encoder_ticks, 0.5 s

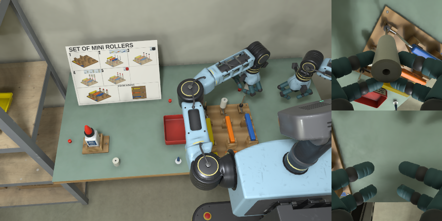R joints 94 54 -93 106 -88 89 -39, 468 -222 987, 0 0 -100, 0 -100 0, 28, tips 19 -22 109, 19 22 109, -19 22 109, -19 -22 109. L joints 92 9 -84 75 90 -96 96, 496 -14 1022, 0 0 -100, -87 -50 0, 22, tips 19 19 109, 19 -20 109, -19 -12 105, -19 12 106. Torso joints 712. Base. Camera -212 357 1992, 54 -2 -84, -6 -100 -2
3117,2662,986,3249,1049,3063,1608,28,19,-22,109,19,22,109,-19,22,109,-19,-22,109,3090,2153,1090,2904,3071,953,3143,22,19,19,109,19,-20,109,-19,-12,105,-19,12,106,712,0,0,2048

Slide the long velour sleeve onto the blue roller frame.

3117,2662,986,3249,1049,3064,1608,28,19,-22,109,19,22,109,-19,22,108,-19,-21,109,3039,2157,1063,2912,3032,1000,3143,7,19,14,106,19,-11,104,-19,-11,105,-19,12,106,712,0,0,2048
